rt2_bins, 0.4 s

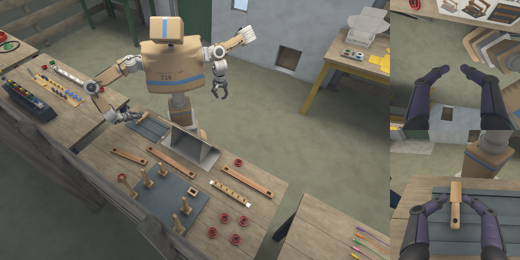R 105 -334 933, -59 56 -58, 68 73 1, 27, tips 0 -22 146, 0 21 146. L 305 258 1204, 2 4 -100, -53 -85 -5, 20, tips 0 19 146, 0 -18 147. Base. Camera 1317 -13 2200, -61 6 -79, 14 99 -4

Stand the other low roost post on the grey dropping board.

0 129 129 128 127 129 128 201 128 128 128 128 128 128 130 130 127 127 129 128 213 128 128 128 128 128 128 129 129 128
